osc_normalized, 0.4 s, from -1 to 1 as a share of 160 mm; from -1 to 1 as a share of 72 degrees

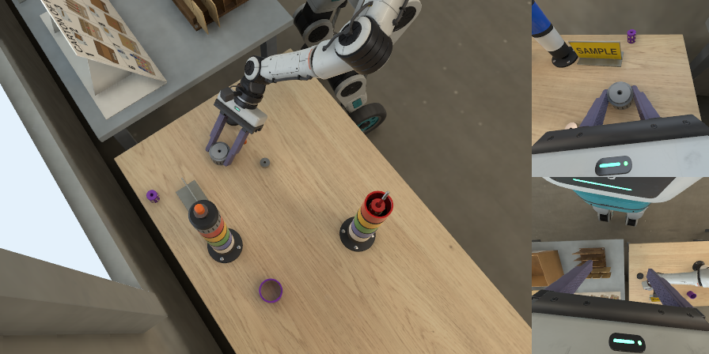R 300 53 482, 0 0 -100, 0 100 0, 128. L 602 346 24, 64 30 -71, 42 -91 0, 54. Base. Camera 632 824 1132, -10 -31 -94, -91 41 -4

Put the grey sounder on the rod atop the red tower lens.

[0.000, 0.000, 0.000, 0.000, 0.000, 0.000, -1.00, -0.004, 0.008, 0.141, 0.000, 0.000, 0.000, 0.19, 0.000, 0.000, 0.000]
